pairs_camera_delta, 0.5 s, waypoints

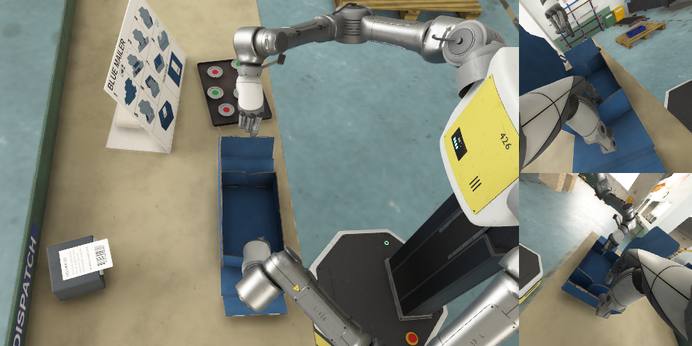R -22 -123 1239, -11 63 77, 6 77 -63, 12, tips 16 31 122, 18 71 124, 7 47 80, -11 44 71. L 9 239 1159, 3 47 88, 11 88 -47, 26, tips 15 -21 122, 17 -80 124, 7 -46 80, -11 -44 71. Base. Camera 1141, 11 -53 -84

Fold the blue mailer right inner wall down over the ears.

R: position x=+0 y=-42 z=+62 rotation rx=-5.8 ry=-0.7 rz=-2.2 grip=+1 thumb thumb_x=+0 thumb_y=+0 thumb_z=+0 index index_x=+0 index_y=+0 index_z=+0 middle middle_x=+0 middle_y=+0 middle_z=+0 ring ring_x=+0 ring_y=+0 ring_z=+0 | L: position x=+2 y=+6 z=+10 rotation rx=-0.8 ry=+1.0 rz=-0.6 grip=+1 thumb thumb_x=+0 thumb_y=+0 thumb_z=+0 index index_x=+0 index_y=+0 index_z=+0 middle middle_x=+0 middle_y=-2 middle_z=+7 ring ring_x=+0 ring_y=+0 ring_z=+1 | base forward=+0 left=+0 turn_left=+0.0
